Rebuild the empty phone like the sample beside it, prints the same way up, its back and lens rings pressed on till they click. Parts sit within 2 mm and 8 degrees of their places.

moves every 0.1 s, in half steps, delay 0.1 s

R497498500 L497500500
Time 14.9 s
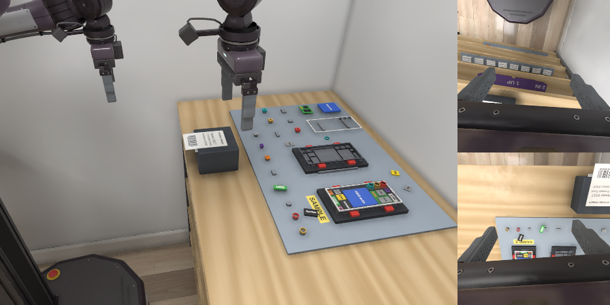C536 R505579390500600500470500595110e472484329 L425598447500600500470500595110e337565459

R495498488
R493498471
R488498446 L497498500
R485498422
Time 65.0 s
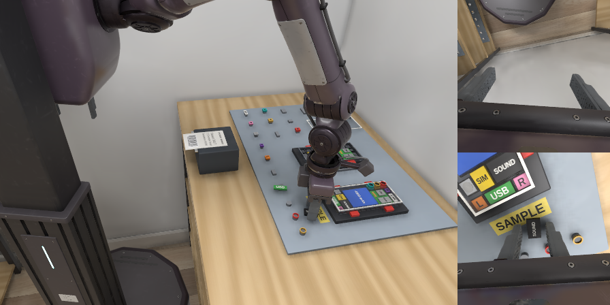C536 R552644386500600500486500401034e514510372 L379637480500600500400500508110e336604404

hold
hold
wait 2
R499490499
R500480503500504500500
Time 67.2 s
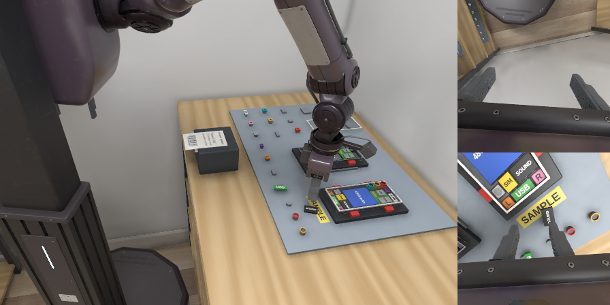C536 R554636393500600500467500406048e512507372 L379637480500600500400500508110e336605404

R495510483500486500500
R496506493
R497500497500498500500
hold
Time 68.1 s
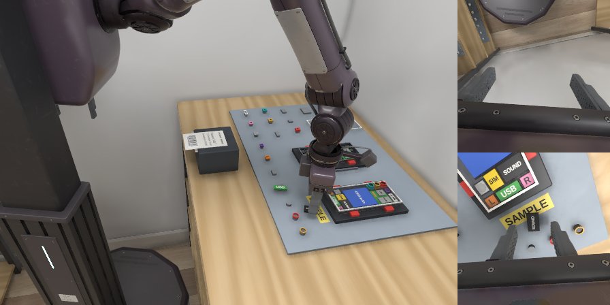C536 R552638388500600500480500402048e511507372 L379637480500600500400500508110e337605403

Le549498485
Le550496486
Le553494489
Le541496495
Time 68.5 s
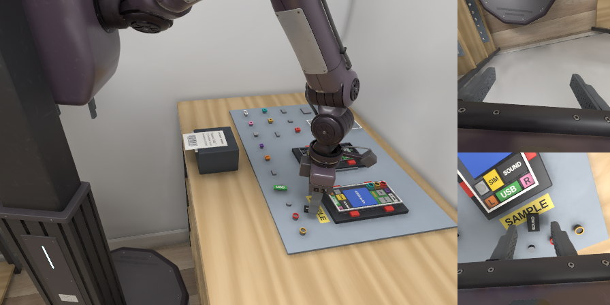C536 R553638388500600500480500402048e511507372 L379637480500600500400500509110e348604399

hold
hold
hold
R497510500499502499486
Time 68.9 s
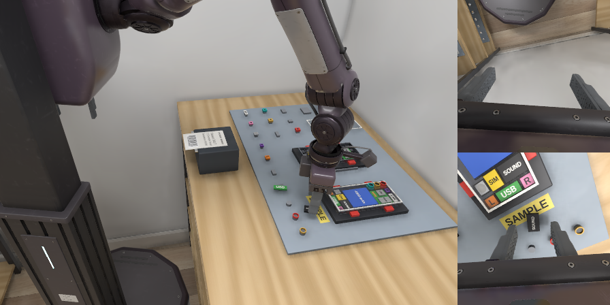C536 R553638388500600500480500402048e511507372 L379637480500600500400500509110e354603398

R499522501
R499520501
R499512501
R500508500500500500500
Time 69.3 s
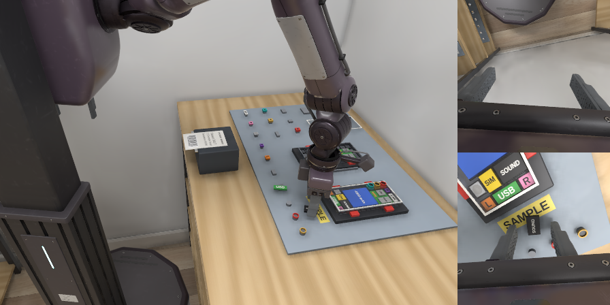C536 R552641389500600500479500402048e513509372 L379637480500600500400500509110e354603398

R500508500
R497504500
hold
hold
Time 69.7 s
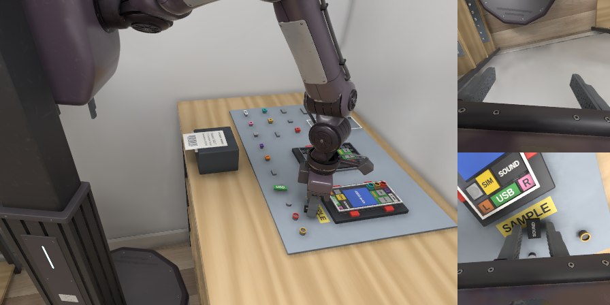C536 R553644389500600500479500402034e514510373 L379637480500600500400500508110e354603398

R499498499500500500483
hold
hold
hold
hold
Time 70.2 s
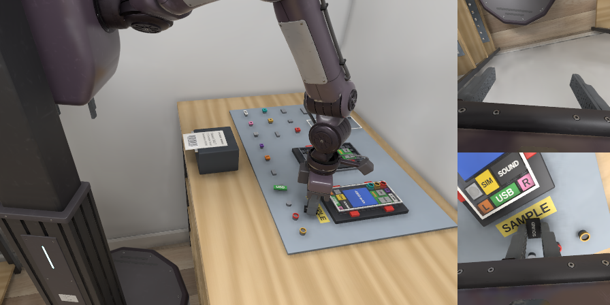C536 R553644388500600500479500402019e514510373 L379637480500600500400500508110e354603398

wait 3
R497490500
R498480504500502500500
R503474519500514500500
R505478526500518500500
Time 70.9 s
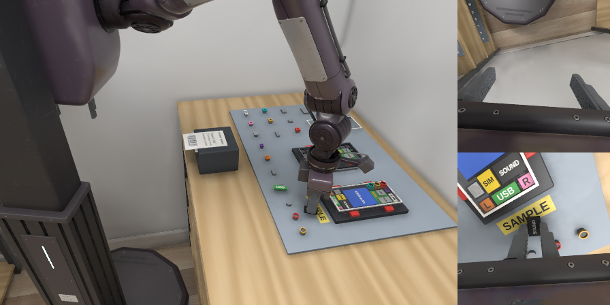C536 R553642389500600500478500402017e513509372 L379637480500600500400500508110e354603398

R502488514500510500500
R500496503
hold
R497496500
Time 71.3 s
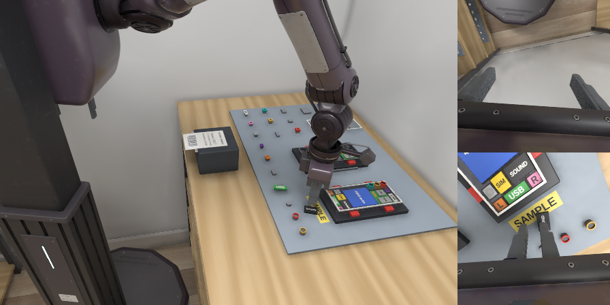C536 R554639392500600500470500404017e513508372 L379637480500600500400500508110e354603398

R497488500
R500478497500500500540
R504468496500500500540
R509458492500500500540
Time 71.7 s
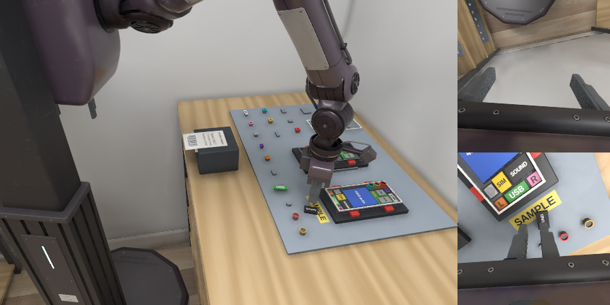C536 R554636392500600500470500404017e512507372 L379637480500600500400500509110e354603398

R515442486500500500540
R518436484500500500540
R515448486500500500540
R510464491500500500530
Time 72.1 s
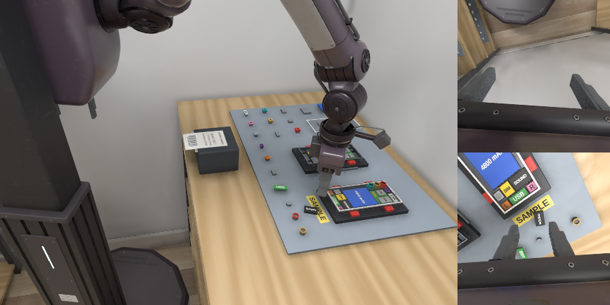C536 R557625389500600500470500404050e507500372 L379637480500600500400500508110e354603398

R506478495
R503488497
hold
R499498499
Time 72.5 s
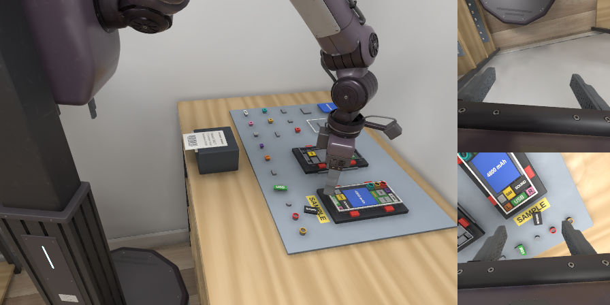C536 R559620388500600500470500404080e506497373 L379637480500600500400500508110e354603398

hold
hold
R492512500500498500468
R486530499500496500500
R480552502501492499500e514530492
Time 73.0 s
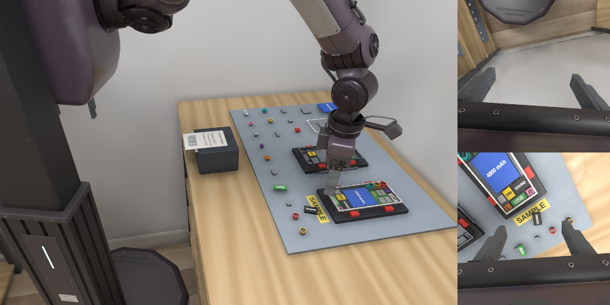C536 R558621388500600499471499404080e506497373 L379637480500600500400500508110e354603398

R476566500501492499500e519538491
R476560500500492500500e521534497
R483544499500494500500
R489528500
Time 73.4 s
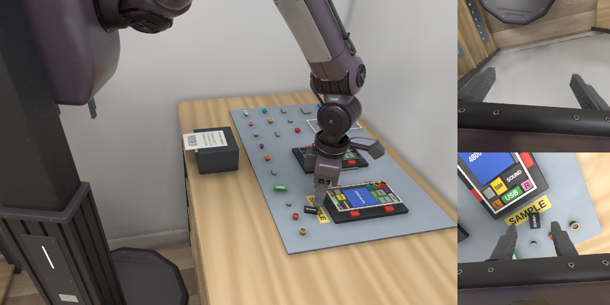C536 R555632388500600500476500403049e510504372 L379637480500600500400500509110e354603398

R492516500500498500500
R496506501
R497502500
hold
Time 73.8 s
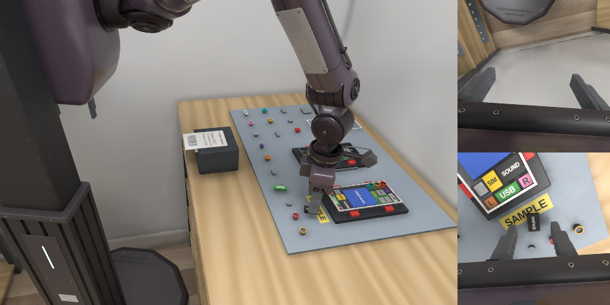C536 R553638388500600500478500402048e511507372 L379637480500600500400500508110e354603398

hold
R497510500499500499486
R497522500499498499500
R499520501
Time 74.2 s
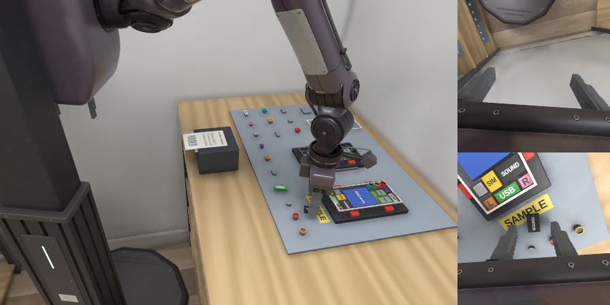C536 R553639388500600500478500402048e512507372 L379637480500600500400500508110e354603398

R500512500
R500508500
R497508500
hold
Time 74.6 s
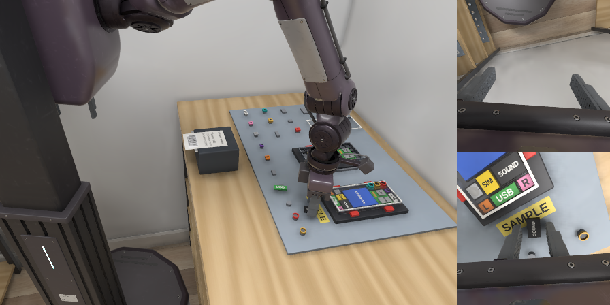C536 R553643388500600500479500402034e514510373 L379637480500600500400500509110e354603398

R499500499
R499498499500500500483
hold
hold
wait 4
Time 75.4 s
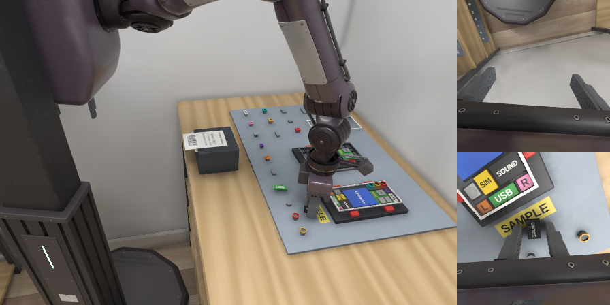C536 R553644388500600500479500402034e514510373 L379637480500600500400500508110e354603398

hold
hold
hold
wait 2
R499490501
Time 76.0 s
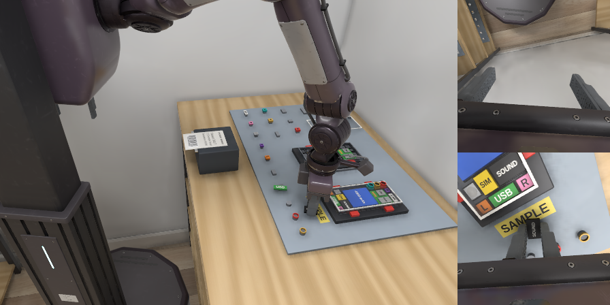C536 R553644388500600500479500402019e514510373 L379637480500600500400500508110e354603398

R498478504500502500500
R502472517500514500500
R508472539500530500500
R516472564500548500500e503514497
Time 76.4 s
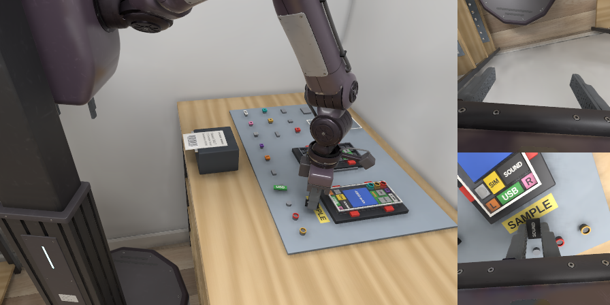C536 R553639391500600500472500404019e513508372 L379637480500600500400500509110e354603398

R522474586500562500500
R524482600500572500500
R525490607500578500500
R524496603501576499500
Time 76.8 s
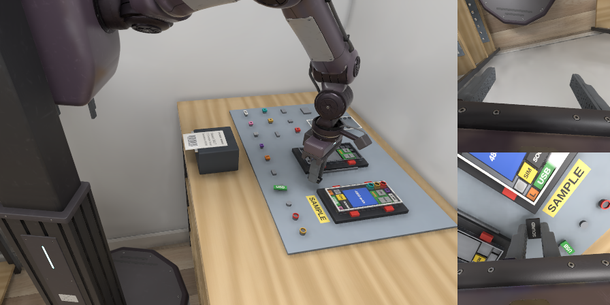C536 R558635407500600500435500424019e516513374 L379637480500600500400500508110e354604398

R522500591501570499500
R517502574500556500500
R512506554500542500500e526536528
R509508533500528500500e516526518
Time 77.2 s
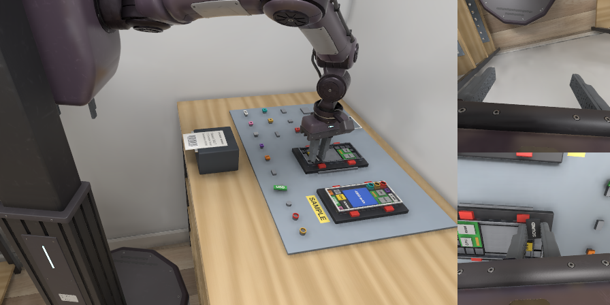C536 R563635429500600500405500469019e524521381 L379637480500600500400500508110e354604398

R503510519500516500500e512514516
R500514506
R499514501
R497508497
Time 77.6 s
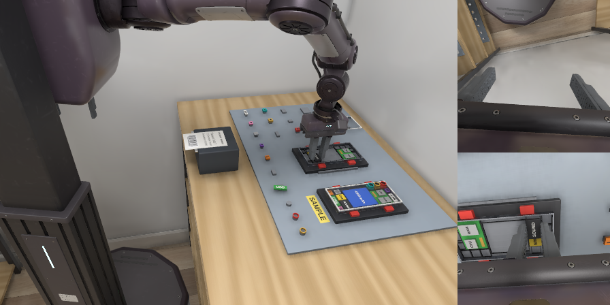C536 R564638433500600500402500479019e527525385 L379637480500600500400500508110e354603398

hold
R499498499501500499500
hold
hold
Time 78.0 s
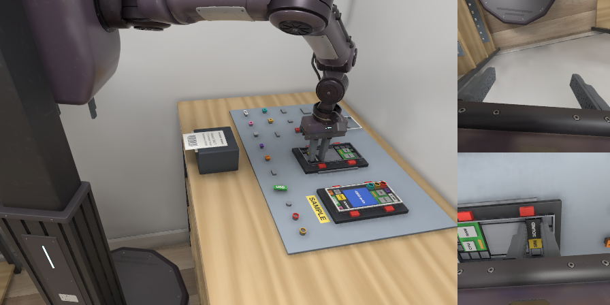C536 R564639433500600500402500479019e527526385 L379637480500600500400500508110e354603398

hold
R497498497
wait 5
R499500499500500500513
hold
hold
hold
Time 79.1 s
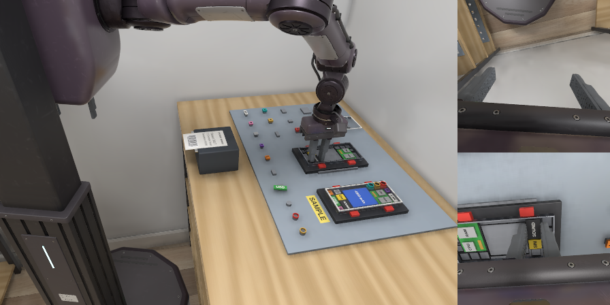C536 R564640433500600500402500479019e527526385 L379637480500600500400500508110e354603398

hold
hold
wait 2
R496490498
R494482500500500500496
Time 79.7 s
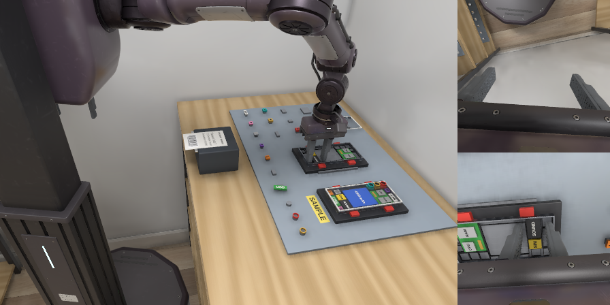C536 R564640433500600500402500479032e527526385 L379637480500600500400500508110e354603398

R485478511
R471478521
R453480538
R438486551
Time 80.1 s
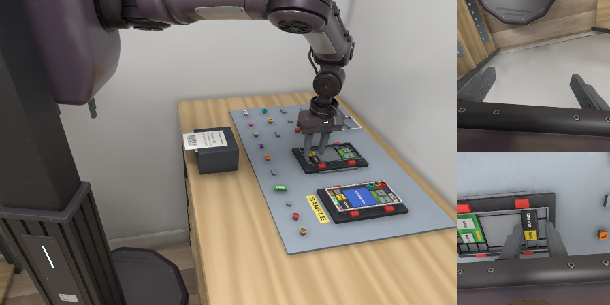C536 R562636435500600500402500479032e526525384 L379637480500600500400500508110e354603398

R428492561
R425496563
R422500563
R422504563e520524539
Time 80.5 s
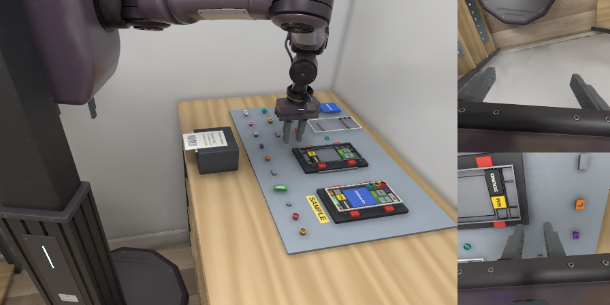C536 R546634448500600500402500479028e528526387 L379637480500600500400500508110e354603398

R425508561
R433510554
R447512543
R461514531
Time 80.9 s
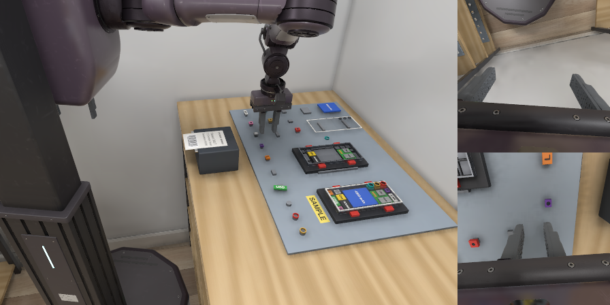C536 R531636462500600500402500479028e533531397 L379637480500600500400500509110e354604398

R474514519
R484512509
R491506502
R497500500500502500500
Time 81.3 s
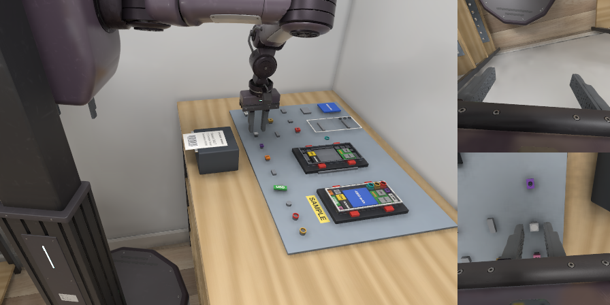C536 R525639467500600500402500479028e535533404 L379637480500600500400500509110e354604398

R499498499
hold
hold
R499506499
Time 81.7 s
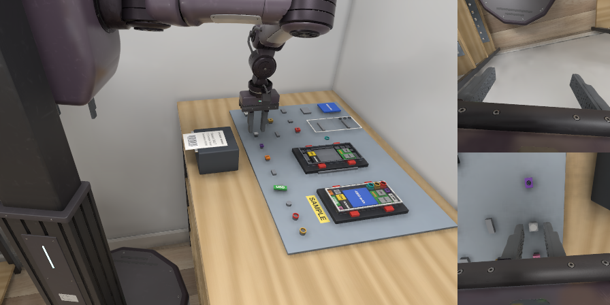C536 R524639467500600500402500480028e535533404 L379637480500600500400500509110e354604398

R500512497500498500500
R499512499
R499508499
R499504499
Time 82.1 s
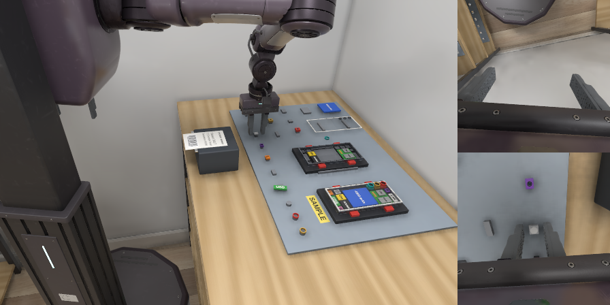C536 R525642467500600500402500479028e535533405 L379637480500600500400500508110e354604398

hold
hold
R499498499501500499483
hold
R497498497500500500500
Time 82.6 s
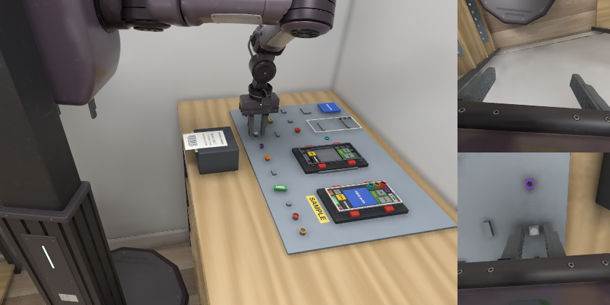C536 R525642467500600500402500479028e535533405 L379637480500600500400500508110e354604398

hold
hold
hold
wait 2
R499488499
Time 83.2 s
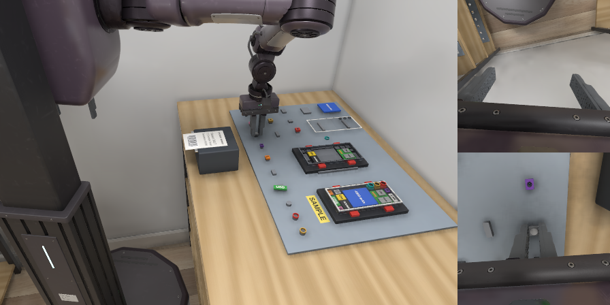C536 R525642467500600500402500479013e535533405 L379637480500600500400500508110e354604398

R500478497
R512474489
R529474479
R552478465
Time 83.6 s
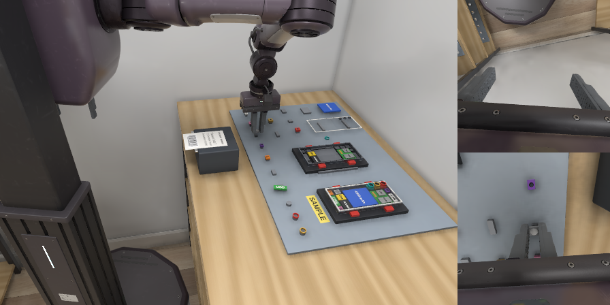C536 R526639466500600500402500479013e534532403 L379637480500600500400500508110e354604398

R570482452e485488451
R583486445
R586490443
R582496444
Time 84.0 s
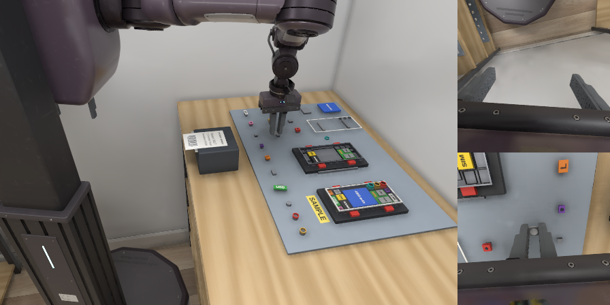C536 R541635457500600500402500479013e531529393 L379637480500600500400500509110e354603398

R574500451
R561504460
R544506471
R528508480
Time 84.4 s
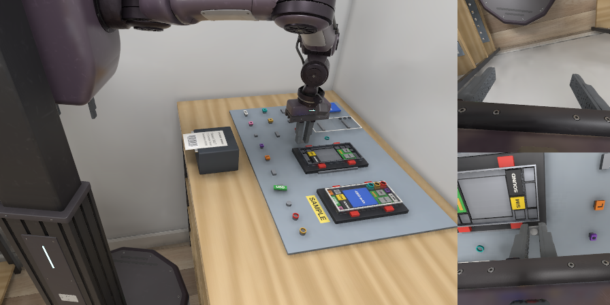C536 R556635447500600500402500479013e530527390 L379637480500600500400500509110e354603398

R515512486
R505514493
R499514499
Re501508501
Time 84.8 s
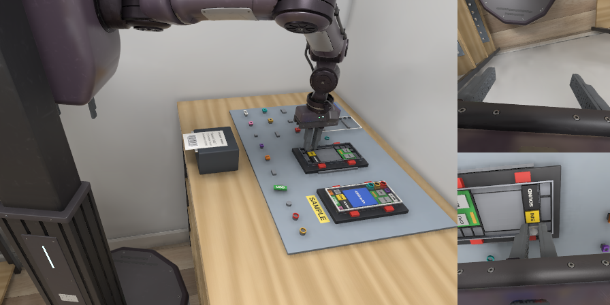C536 R562638444500600500402500479013e530527391 L379637480500600500400500508110e354603398

hold
hold
hold
R499500499
